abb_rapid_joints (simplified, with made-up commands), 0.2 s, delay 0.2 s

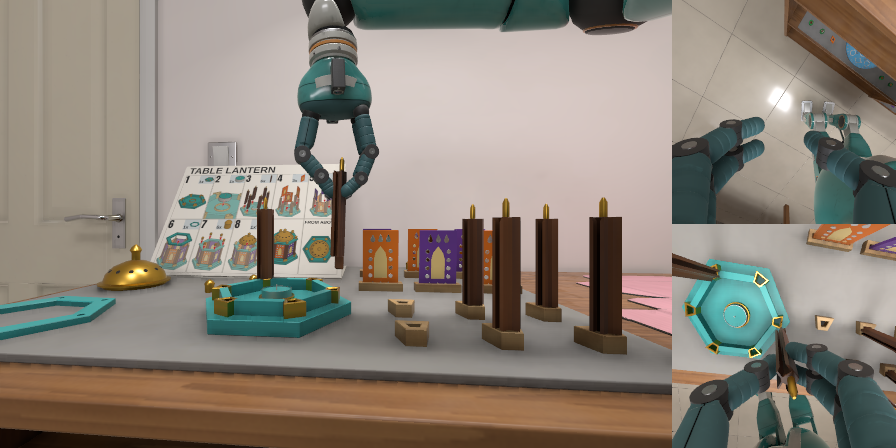R joints 131 68 -84 94 -68 98 -17, 510 -191 169, -1 -4 -100, -32 -95 4, 2, tips 0 -10 145, 12 9 146, -12 9 146. L joints 155 106 -92 122 -54 110 -37, 327 324 235, 0 0 -100, 0 -100 0, 35, tips 0 27 145, 12 -25 146, -12 -25 146. Torso joints 402. Base. Head -25 0. Camera 180 -37 123, 91 -42 0, -42 -91 0
T_ROB_R: MoveAbsJ [131.4,67.9,-84.2,93.7,-67.6,98.2,-16.6], v10, fine, tool0;
T_ROB_R: g_MoveTo 1.6;
T_ROB_R: Set_thumb [0.0,-9.7,144.7];
T_ROB_R: Set_index [11.5,9.0,146.1];
T_ROB_R: Set_middle [-11.5,8.9,146.4];
T_ROB_L: MoveAbsJ [154.9,105.5,-91.5,122.3,-53.7,110.1,-36.8], v10, fine, tool0;
T_ROB_L: g_MoveTo 35.2;
T_ROB_L: Set_thumb [0.0,26.8,145.3];
T_ROB_L: Set_index [11.5,-25.5,146.3];
T_ROB_L: Set_middle [-11.5,-25.5,146.3];
Set_torso [402.4];
Set_base [0.0,0.0,0.0];
Set_head [-24.6,0.0];

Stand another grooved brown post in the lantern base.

T_ROB_R: MoveAbsJ [130.2,66.0,-85.4,91.6,-68.9,96.4,-7.6], v60, fine, tool0;
T_ROB_R: g_MoveTo 0.0;
T_ROB_R: Set_thumb [0.0,17.2,128.0];
T_ROB_R: Set_index [11.5,-11.9,135.1];
T_ROB_R: Set_middle [-11.5,-13.2,134.5];
T_ROB_L: g_MoveTo 35.7;
T_ROB_L: Set_thumb [0.0,27.5,145.3];
T_ROB_L: Set_index [11.5,-26.0,146.1];
T_ROB_L: Set_middle [-11.5,-26.0,146.1];
